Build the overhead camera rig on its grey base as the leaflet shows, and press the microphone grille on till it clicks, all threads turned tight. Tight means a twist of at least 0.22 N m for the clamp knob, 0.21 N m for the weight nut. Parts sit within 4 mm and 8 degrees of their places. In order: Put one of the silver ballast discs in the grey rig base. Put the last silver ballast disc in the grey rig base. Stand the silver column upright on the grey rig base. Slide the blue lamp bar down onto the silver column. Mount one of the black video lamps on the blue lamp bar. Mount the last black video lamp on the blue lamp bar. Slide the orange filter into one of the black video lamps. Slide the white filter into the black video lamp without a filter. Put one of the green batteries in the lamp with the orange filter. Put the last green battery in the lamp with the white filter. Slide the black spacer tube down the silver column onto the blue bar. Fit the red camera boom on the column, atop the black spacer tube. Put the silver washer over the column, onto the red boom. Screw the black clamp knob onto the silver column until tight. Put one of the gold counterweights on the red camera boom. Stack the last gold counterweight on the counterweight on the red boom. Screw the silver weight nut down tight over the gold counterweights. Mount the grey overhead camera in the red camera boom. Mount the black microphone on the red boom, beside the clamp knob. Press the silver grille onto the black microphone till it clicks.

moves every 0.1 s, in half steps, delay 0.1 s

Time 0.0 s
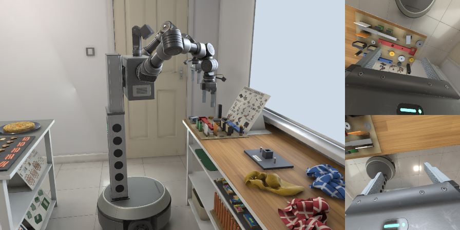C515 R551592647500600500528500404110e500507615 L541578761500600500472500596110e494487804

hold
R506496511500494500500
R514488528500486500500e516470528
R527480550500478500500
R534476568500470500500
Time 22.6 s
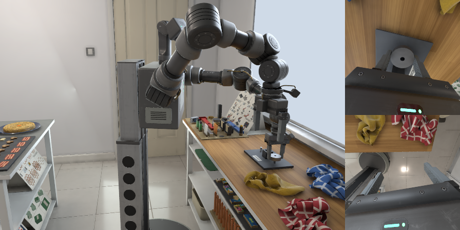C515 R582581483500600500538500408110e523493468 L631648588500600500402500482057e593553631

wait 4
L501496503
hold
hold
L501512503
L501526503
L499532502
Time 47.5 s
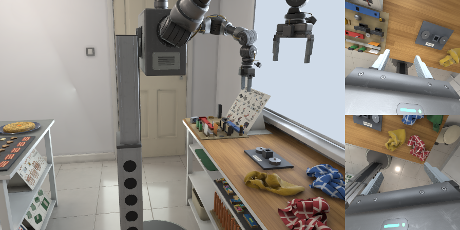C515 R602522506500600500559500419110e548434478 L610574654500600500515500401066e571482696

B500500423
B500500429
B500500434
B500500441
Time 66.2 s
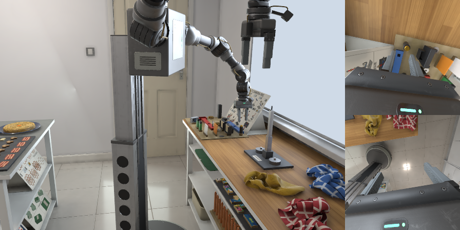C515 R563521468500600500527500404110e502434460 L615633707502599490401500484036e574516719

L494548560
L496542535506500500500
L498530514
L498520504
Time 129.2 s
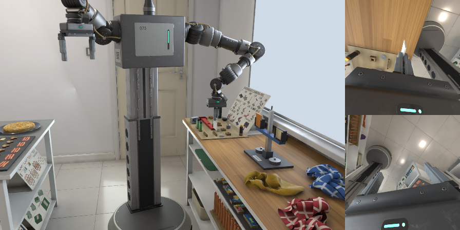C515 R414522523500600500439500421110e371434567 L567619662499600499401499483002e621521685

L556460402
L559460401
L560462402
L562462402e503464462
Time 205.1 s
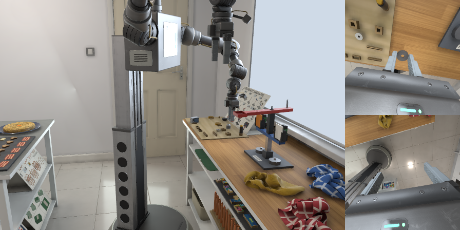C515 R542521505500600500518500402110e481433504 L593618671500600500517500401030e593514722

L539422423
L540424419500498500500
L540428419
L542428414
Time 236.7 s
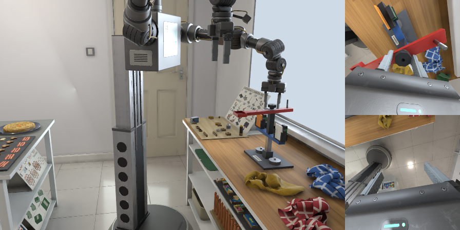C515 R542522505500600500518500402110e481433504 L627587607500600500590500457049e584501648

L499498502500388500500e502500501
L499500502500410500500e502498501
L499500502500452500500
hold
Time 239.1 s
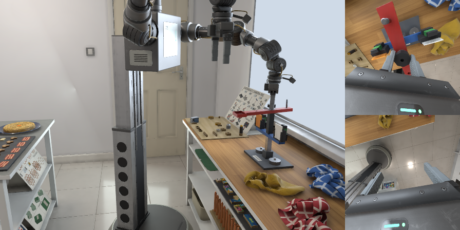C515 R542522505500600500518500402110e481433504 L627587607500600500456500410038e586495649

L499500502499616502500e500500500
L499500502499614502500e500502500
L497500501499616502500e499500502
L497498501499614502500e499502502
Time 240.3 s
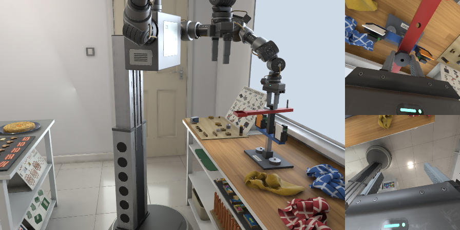C515 R542522505500600500518500402110e482433503 L627587607500600500470500596038e586489649

L499498502502502501500
hold
hold
L499498502502500501511
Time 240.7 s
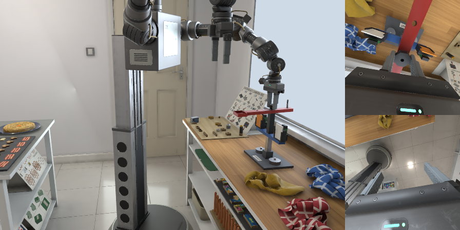C515 R542522505500600500518500402110e482433503 L627587607500600500473500596038e585489649

hold
hold
hold
L500500500500492500500
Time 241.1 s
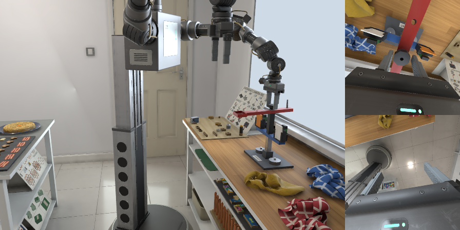C515 R542521505500600500518500402110e482433503 L627587607500600501473499596049e585489649

L500500500500456500500
L500500500500416500500
L500500500500394500500
L499502502500388500500
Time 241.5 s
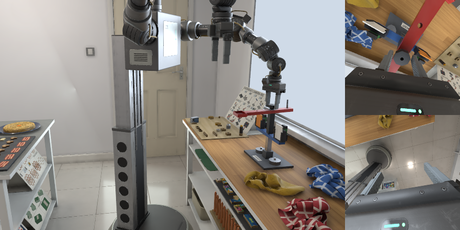C515 R542522505500600500518500402110e482433503 L627587607500600500439499579049e585492649

L499500502500388500500
L497500501500390500500
L500500500501388498500
L500500500503388499500e490530487
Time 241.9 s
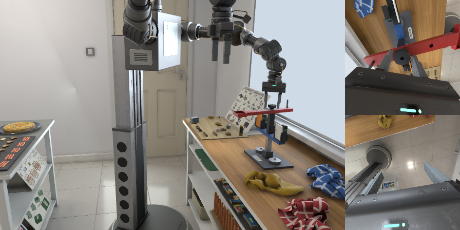C515 R542522505500600500518500402110e482433503 L627587607500600500403500523049e586496649

L500500500500386500500
L498500499500388500500e496514494
L499498502500386500500e499504497
L497500501500388500500e499502497
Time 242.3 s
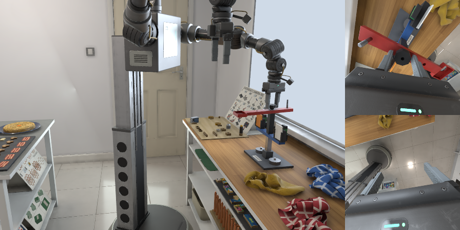C515 R542522505500600500518500402110e481434504 L627587607500600500415500447049e585500648

L499502502500388500500e502500501
L500500500503388499500e499494497
L500500500503388499500
L501498498500390500500e499502497
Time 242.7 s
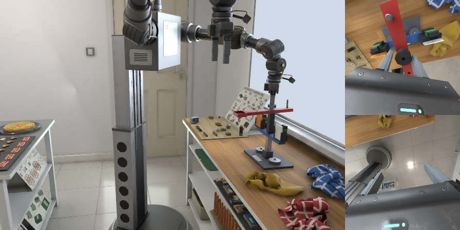C515 R542522505500600500518500402110e482433504 L627587607500600500478500402049e584500648

L500498500500386500500e499498502
L499500502500388500500
L499500502500388500500e501500503
L501500503500388500500e502496501
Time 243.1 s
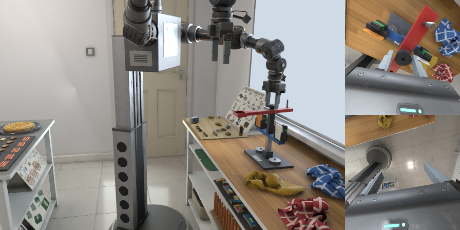C515 R542522505500600500518500402110e481434504 L627587607500600500561500421049e584501648

L500500500501388498500e500498500
L498502499500388500500e501504498
L500500500500388500500e501502498
L499498502500396500500e502500501
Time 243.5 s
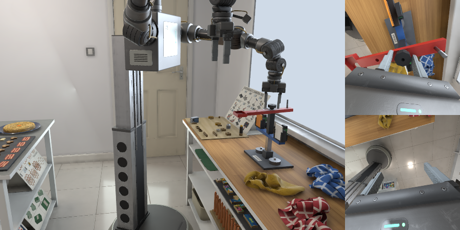C515 R542522505500600500518500402110e481433504 L627587607500600500598500478049e584501648

L500498500500430500500e502496501
hold
hold
L500500500500500500484
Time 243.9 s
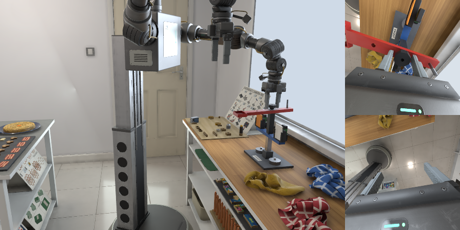C515 R542522505500600500518500402110e481433504 L627587607500600500596500527049e585500648

hold
hold
hold
hold
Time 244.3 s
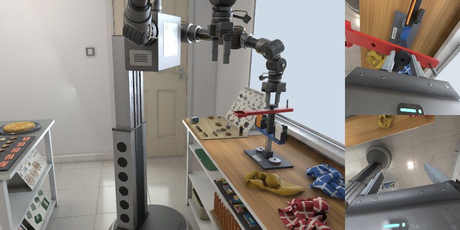C515 R542522505500600500518500402110e481433504 L627587607500600500596500528038e584500648

hold
L499498502500508500500
L500498500500544500500
L500498500500584500500
L498498499500608500500
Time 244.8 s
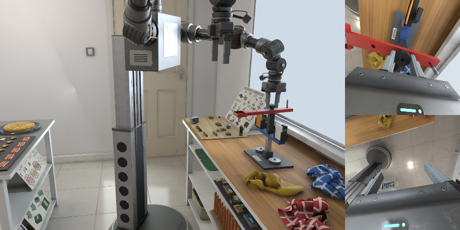C515 R542522505500600500518500402110e481433504 L627587607500600500599500517038e585500648

L497498501500614500500
L497498501500614500500
L499498502499612502500e502492501
L499498502499612502500e500504500
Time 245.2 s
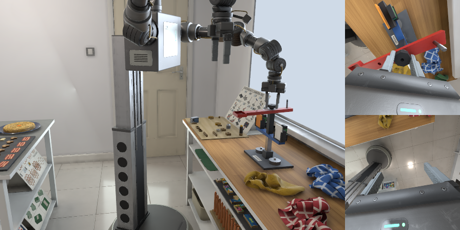C515 R542522505500600500518500402110e481433504 L627587607500600500576500435038e586495650

L499498502499614502500
L497498501500614500500e500500500
L497498501500612500500
L497498501500612500500e498504499
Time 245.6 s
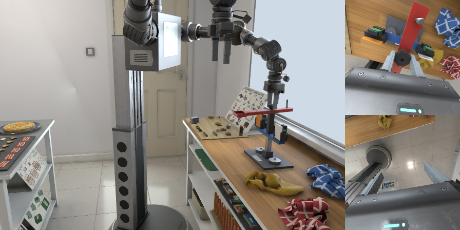C515 R542522505500600500518500402110e482433503 L627587607500600500508500400038e586495650

Re497506501 L499498502500614500500e499504497
L499498502499614502500e500504500
L499498502499614502500e500500500
L499498502500614500500e500500500
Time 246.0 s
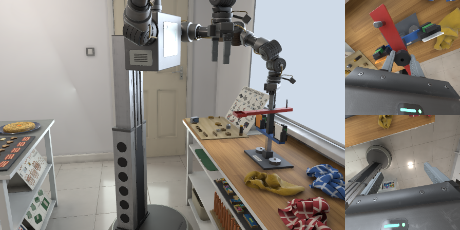C515 R542522505500600500518500402110e481433503 L627587607500600500435500424038e586495650

L498498499500614500500
L498498499499614502500e499500497
L497498501499616502500e501500503
L497498501499614502500e501500503
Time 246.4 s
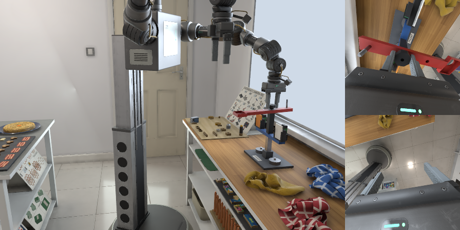C515 R542522505500600500518500402110e481434503 L627587607500600500400500494038e586495649

L499498502499612502500e502496501
L499498502499612502500
L497498501499614502500
L497498501502614501500
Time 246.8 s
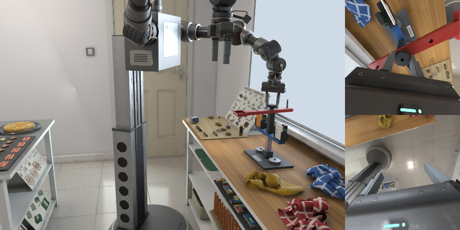C515 R542522505500600500518500402110e481434504 L627587607500600500419500559038e586494650

L499498502502608501500
L499498502502570501500
hold
hold
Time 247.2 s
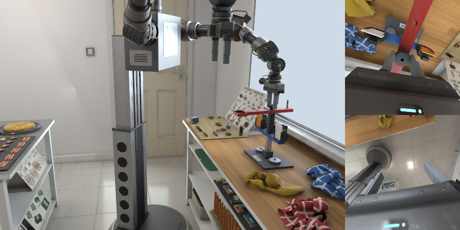C515 R542522505500600500518500402110e481434504 L627587607500600500475500597038e585489649

hold
L499498502500500500511
hold
hold
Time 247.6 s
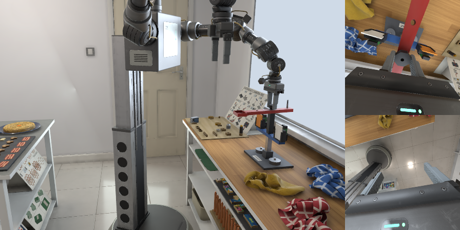C515 R542522505500600500518500402110e481434504 L627587607500600500477500597038e586489650

hold
hold
hold
L500500500500476500500
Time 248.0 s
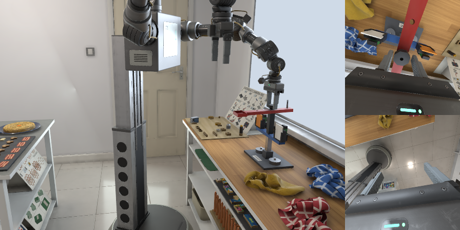C515 R542522505500600500518500402110e481434504 L627587607500600500477500597049e585489649

L500500500500434500500
L499500502500402500500e503530503
L499500502500388500500
L499500502502388501500
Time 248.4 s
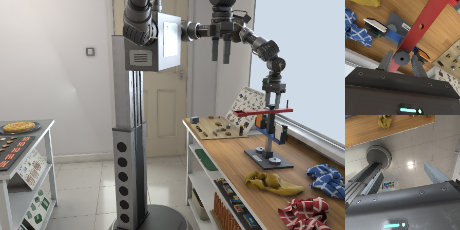C515 R542521505500600500518500402110e482433503 L627587607500600500435500576049e586494650

L500500500502388501500
L498500499500388500500
L500500500501388498500
L499500502501388498500
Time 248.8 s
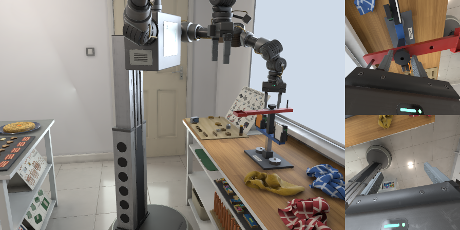C515 R542522505500600500518500402110e482433503 L627587607500600500400500507049e585499648

L499500502500390500500e498512499
L499500502500388500500e502504501
L500500500500388500500e501498503
L500498500500388500500e501498498
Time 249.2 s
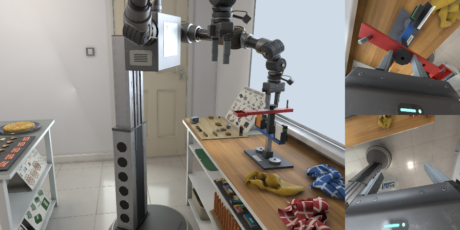C515 R542522505500600500518500402110e481434504 L627587607500600500424500435049e585500648

L500500500500386500500e500500500
L500500500501388498500e499504497
L500500500503388499500e497500497
L500498500500388500500
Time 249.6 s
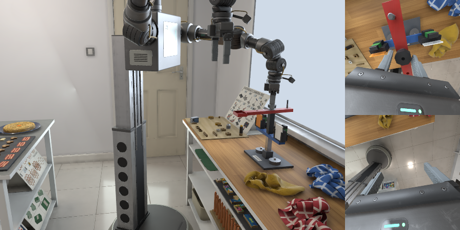C515 R542522505500600500518500402110e481434504 L627587607500600500493500400049e584500648

L497500501500388500500e502500501
L499500502500386500500e500498500
L499500502500388500500e501498498
L500500500500388500500e500498500
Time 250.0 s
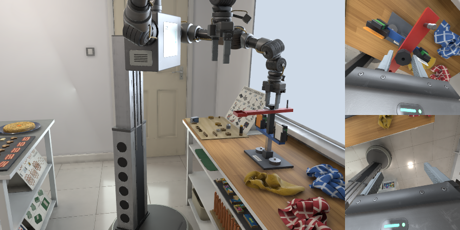C515 R542521505500600500518500402110e481433504 L627587607500600500557500418049e584500648

L500498500500388500500e501498503
L498500499500386500500e501502498
L500500500500386500500e501502498
L499500502500410500500
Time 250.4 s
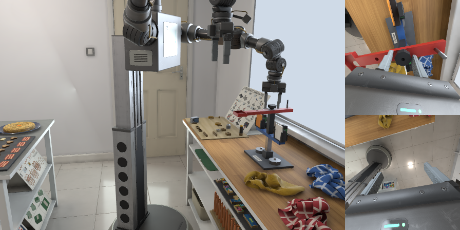C515 R542522505500600500518500402110e481434504 L627587607500600500598500483049e585500648

L499500502500452500500
hold
hold
L500500500500502500483
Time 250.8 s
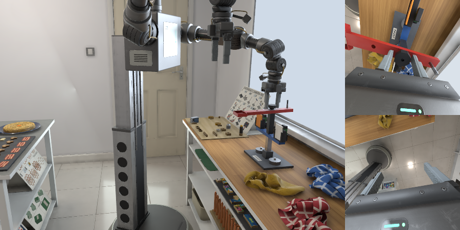C515 R542522505500600500518500402110e481434504 L627587607500600500597500523049e585501648

hold
hold
hold
hold
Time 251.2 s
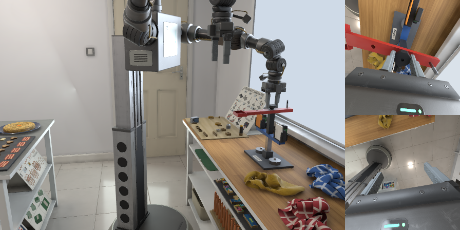C515 R542522505500600500518500402110e481434504 L627587607500600500597500523038e584501648

hold
L500498500500524500500
L500498500500564500500
L500498500500598500500e508474508
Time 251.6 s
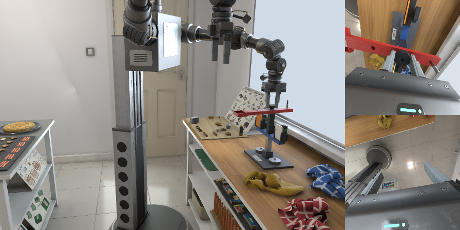C515 R542522505500600500518500402110e481434504 L627587607500600500600500504038e585500648

L500498500500610500500
L497498501500612500500
L497498501500610500500e502488505
L497498501499612502500
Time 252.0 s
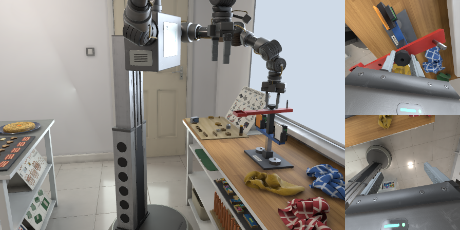C515 R542522505500600500518500402110e481434504 L627587607500600500580500440038e586496649

L499498502501612503500e495500496
L499498502499614502500e498504499
L497498501500612500500e500506500
L497498501500612500500
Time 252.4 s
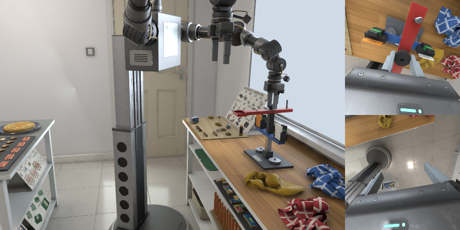C515 R542521505500600500518500402110e481433503 L627587607500600500505500400038e586496650

L497498501500612500500e500498500
L499498502499614502500
L499498502501614503500e498502495
L499498502501612503500e498502495
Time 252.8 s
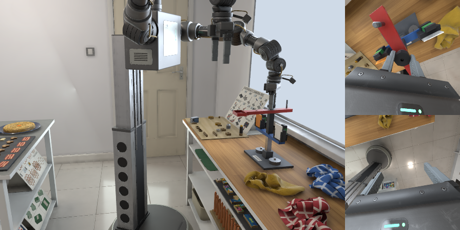C515 R542522505500600500518500402110e482433503 L627587607500600500433500426038e586495649

L497498501499612502500e499506502
L497498501499612502500e500500500
L497498501499612502500e500500500
L497498501499614502500e500500500
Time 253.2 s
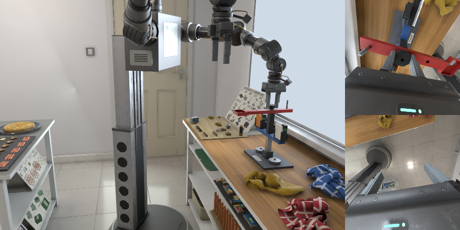C515 R542522505500600500518500402110e481434504 L627587607500600500400500495038e586495649

L497498501499612502500e502500501
L497498501501614503500
L499498502501612503500
L499498502501612503500
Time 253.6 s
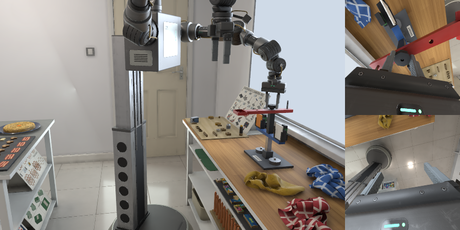C515 R542522505500600500518500402110e481434504 L627587607500600500420500560038e586494650

L498498504500610500500
L498498504500588500500
L499498502502548501500
hold
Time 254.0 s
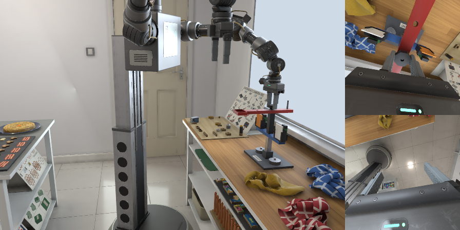C515 R542522505500600500518500402110e481434504 L627587607500600500476500597038e585489649

hold
hold
L498498504500500500511
hold
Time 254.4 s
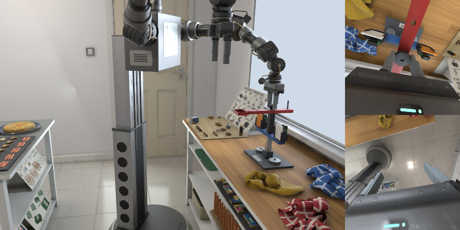C515 R542522505500600500518500402110e481434504 L627587607500600500477500597038e585489649

hold
hold
L500500500502492501500
L501500498500456500500
